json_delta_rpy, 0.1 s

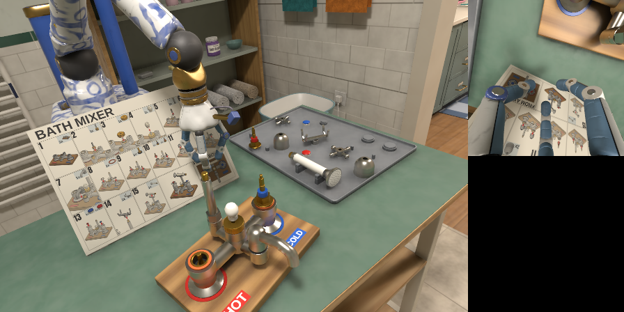R 508 144 128, 1 0 -100, -3 -100 0, 40, tips 0 -28 147, 24 14 147, -24 14 147. Base. Camera 1072 -104 498, -74 42 -52, 56 82 -13

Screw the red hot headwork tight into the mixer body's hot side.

{"arm": {"position": {"x": -8.3, "y": 24.7, "z": -1.4}, "rotation": {"roll": 0.1, "pitch": 0.2, "yaw": 3.6}}}
